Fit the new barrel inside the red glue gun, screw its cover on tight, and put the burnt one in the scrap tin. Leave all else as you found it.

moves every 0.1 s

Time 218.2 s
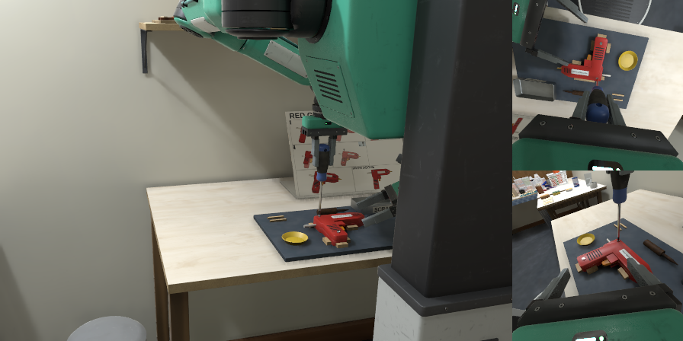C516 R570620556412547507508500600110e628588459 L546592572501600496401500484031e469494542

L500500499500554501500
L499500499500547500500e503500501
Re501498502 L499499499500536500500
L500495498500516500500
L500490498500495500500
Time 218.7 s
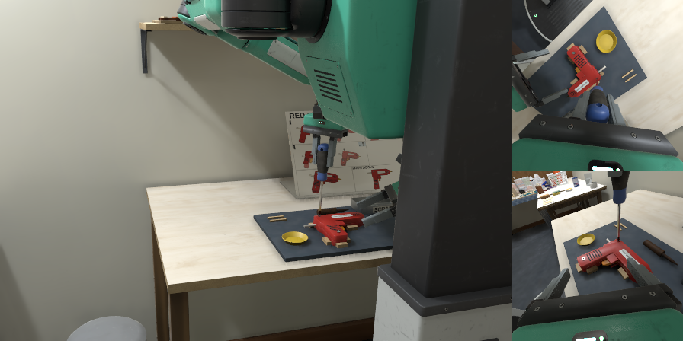C516 R570620556412547507508500600110e629587459 L546592572498600497415500553031e471492543

L500491498500472499500
L500496499500454499500e497500499
L500500499501446499500
L500499499501445499500
L500499499500445499500e496501499
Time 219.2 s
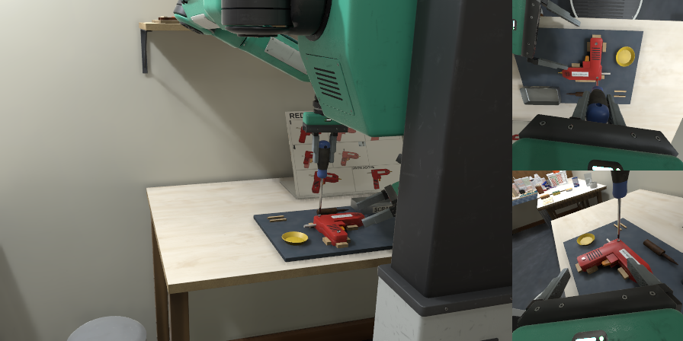C516 R570620556412547507508500600110e629587459 L546590572501600496401500487031e468493542

L500499500500445499500
L501499499501445500500
L500499499501445500500e500499500
L500499499501444499500
L500499500501445499500e497499499
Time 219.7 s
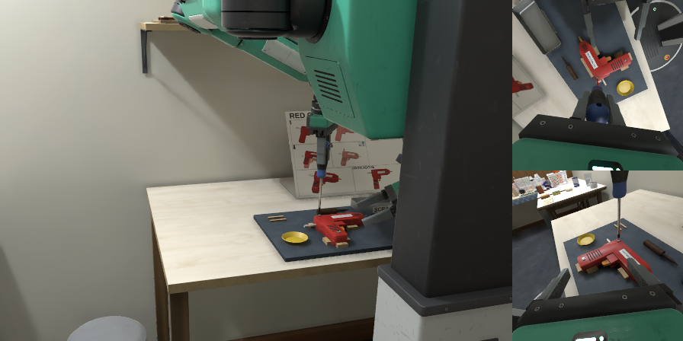C516 R570620556412547507508500600110e629588459 L546590572504600499471500404031e467492542

L499500499500445499500
L499499500500445499500e500500500
L500499500501445499500
L500499499501445499500e503500501
L500499499500446499500
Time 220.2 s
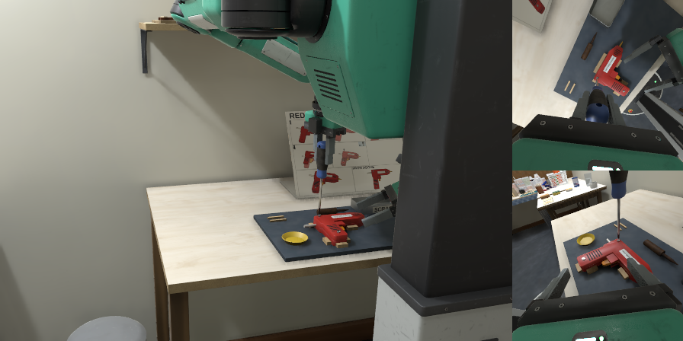C516 R570620556412547507508500600110e629588459 L546590572503600503567500426031e467492542

L499498500501445499500e503502501
L499499499501445499500
L499499499501445499500e503502501
L499499499501445499500
L499499499501445499500e501505500
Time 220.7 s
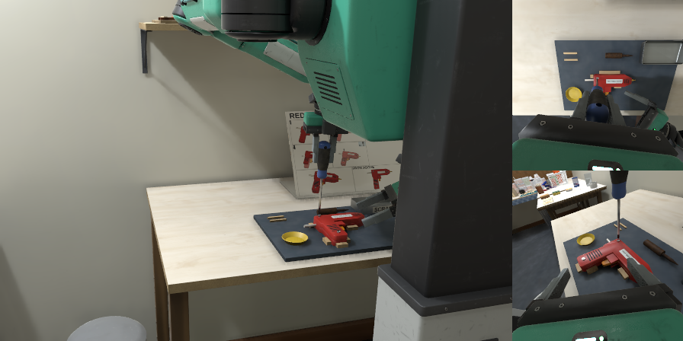C516 R570620556412547507508500600110e629589459 L546590573499600504598501521031e468493542

L499499499500445499500e501504500
L500499499501447499500
L500500498501458499500
L500499499501472499500e500503500
L499499499500485500500
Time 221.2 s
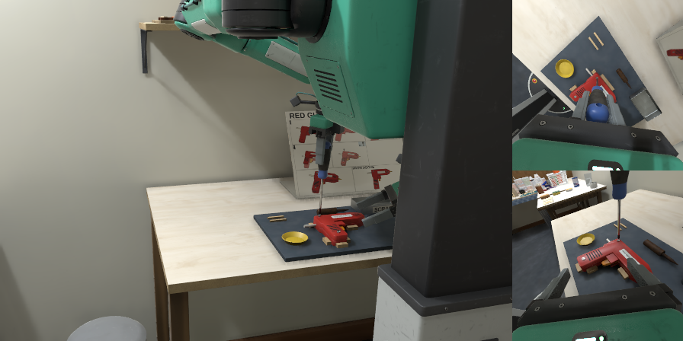C516 R570620556412547507508500600110e629588459 L546590573496600502554500584031e469496542

L500499499500495500500
L500499499
hold
hold
L500500498
L500502498
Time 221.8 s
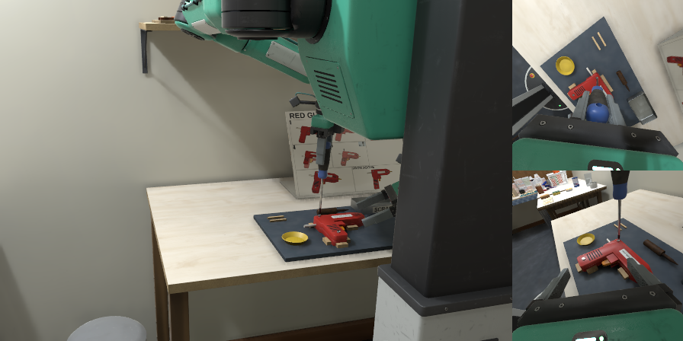C516 R570620556412547507508500600110e629588459 L546590573496600502546500589031e469496542

L500504498
L500506499500504500500
L500504499500523500500
L500501499500543500500e500498500
L500501499499553500500
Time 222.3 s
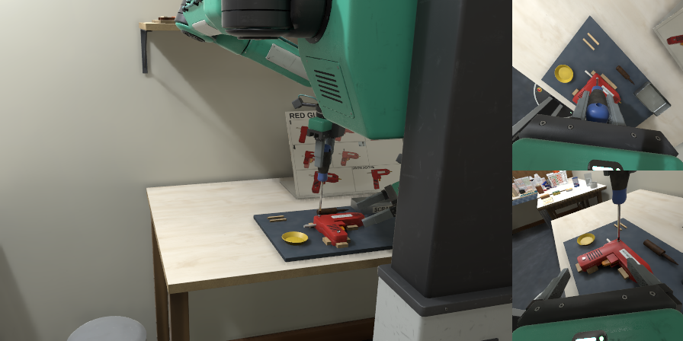C516 R570620556412547507508500600110e629587459 L546592572497600503572500569031e469496542

L500501499499556500500e499496500
L500501498499556500500
L500501498499556501500
L500501497499556501500e500498500
L500501497499555501500
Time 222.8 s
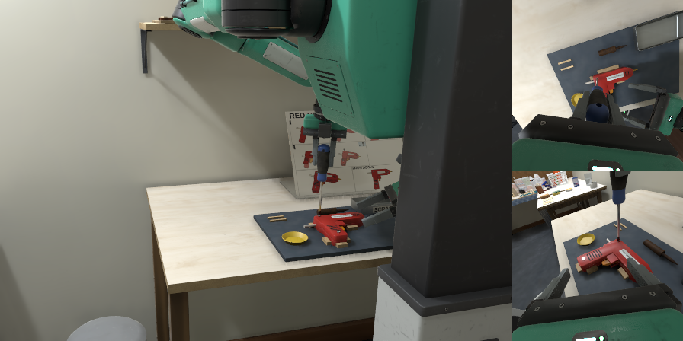C516 R570620556412547507508500600110e629587459 L546592573501600504598500482031e468494542

L500501497499555501500
L499500498499555501500e499499500
L499500498499555501500
L499500498500555502500e503499501
L499500498500555502500
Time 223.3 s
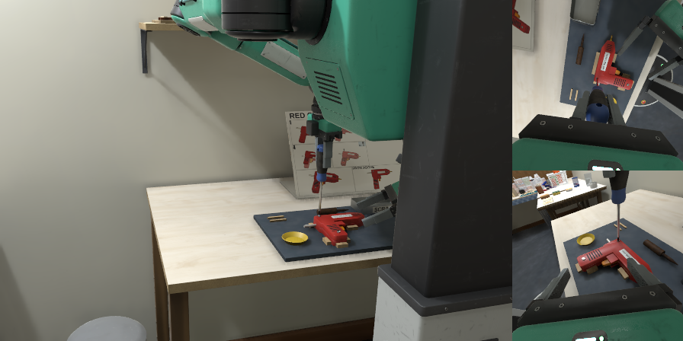C516 R570620556412547507508500600110e629588459 L546592572504600501525500403031e467493542

L499500498500556502500
L499500498500556502500e503499501
L499500499499555502500
L499500499499554501500e504501501
L499500498500555501500
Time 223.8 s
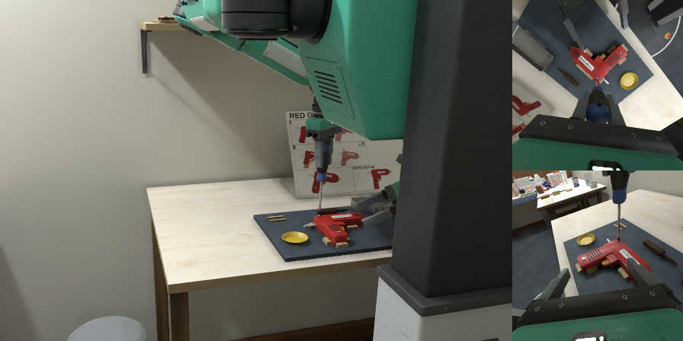C516 R570620556412547507508500600110e629587459 L546592572503600497429500429031e469493542

L499500498500556501500
L499500499500555501500e506500502
L499500499500555501500
L500500499500554501500
L500500499500547500500e503499501
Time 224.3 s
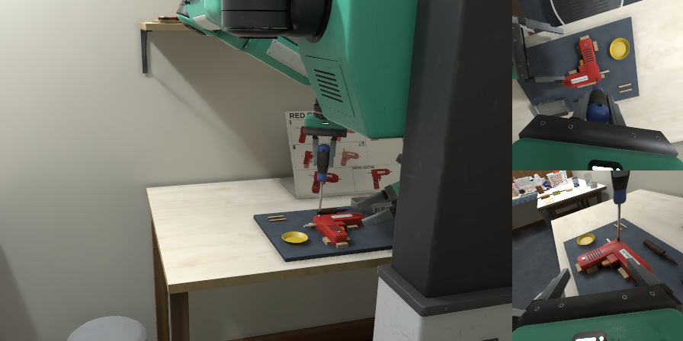C516 R570620556412547507508500600110e629587459 L546592572499600496403500525031e471493543

L500499499500536500500
L500494499500516500500
L500490498500495499500
L500491498500471499500
L500496498500454499500e499500500
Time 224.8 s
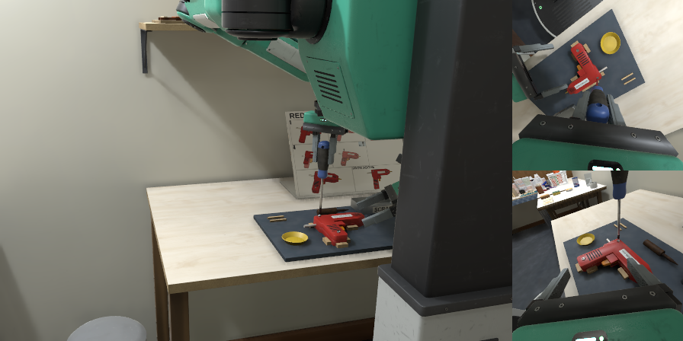C516 R570620556412547507508500600110e629588459 L546590571499600496407500536031e470491543

L500499499501447499500e497499499
L500499500501446499500
L500499500500446499500e497501499
L500499499500445499500
L500499499501445500500e500499500
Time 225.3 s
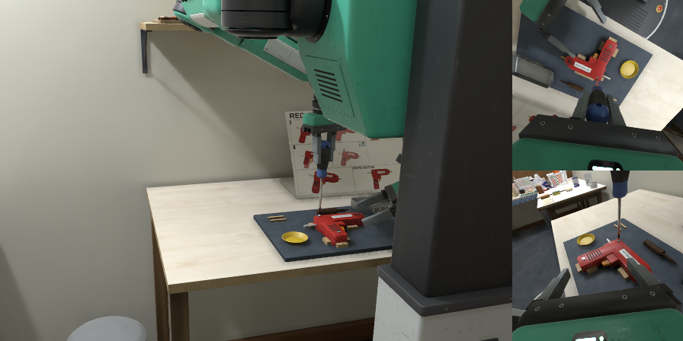C516 R570620556412547507508500600110e629587459 L546590572503600497420500440031e468491542

L500500499501445500500
L500499500501445499500e499498500
L500499499500445499500
L500498499500445499500e500499500
L500499500501445499500
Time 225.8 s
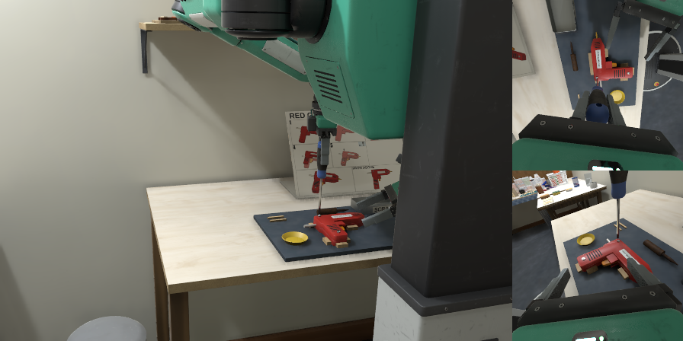C516 R570620556412547507508500600110e629588459 L546590572504600500512500401031e468490542

L500499500501445499500e502499501
L499499499500444499500
L499499499500445499500e502500501
L499499499501445499500
L499499500501445499500
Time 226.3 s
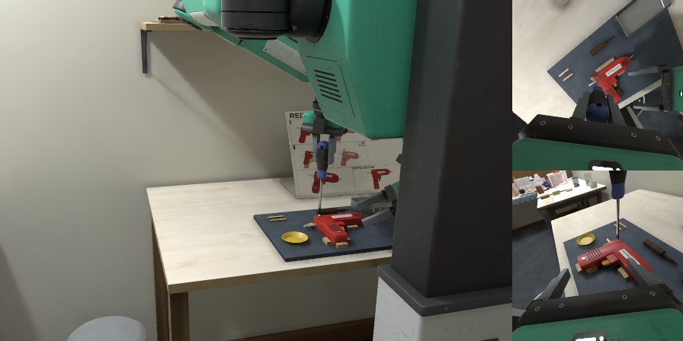C516 R570620556412547507508500600110e629588459 L546590572502600503587500451031e469490542

L499499499501445499500e503503501
L499499499501445499500
L500499499500445499500e503501501
L499499499500445499500
L500499499501447499500
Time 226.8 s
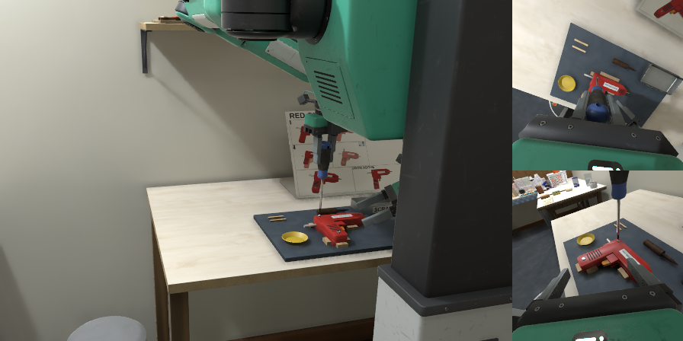C516 R570620556412547507508500600110e629588459 L546590572498600503587500550031e470492543

L499499499501458499500e500502500
L499500498500471500500
L500499499500485500500
L500499499
hold
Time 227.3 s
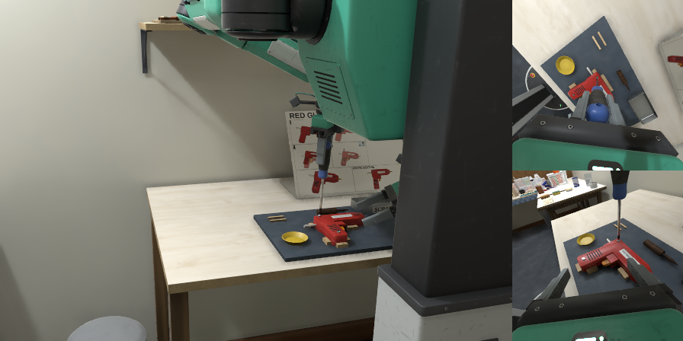C516 R570620556412547507508500600110e629588459 L546590573497600501546501589031e470492543

hold
L499504499
L500509499500503500500
L500507499500523500500
L501502498500544500500e500499500
